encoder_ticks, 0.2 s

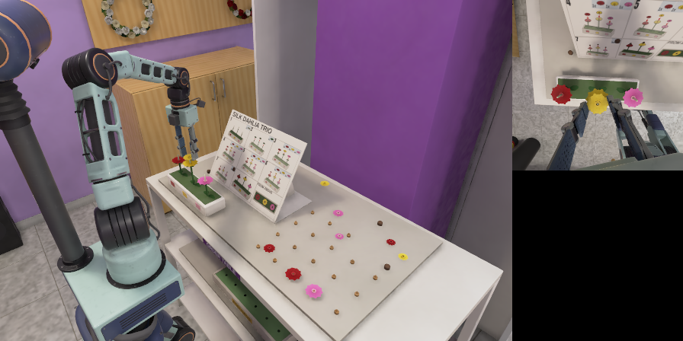R joints -74 27 -43 95 19 66 10, 400 320 206, 0 0 -100, 26 -96 0, 44. Torso joints 374. Base. Camera -136 -698 819, 55 65 -53, 75 -66 -4
1212,2350,1558,3132,2268,2799,2164,44,374,0,0,2048

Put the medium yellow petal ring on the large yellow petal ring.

1217,2360,1565,3144,2275,2779,2159,39,374,0,0,2048
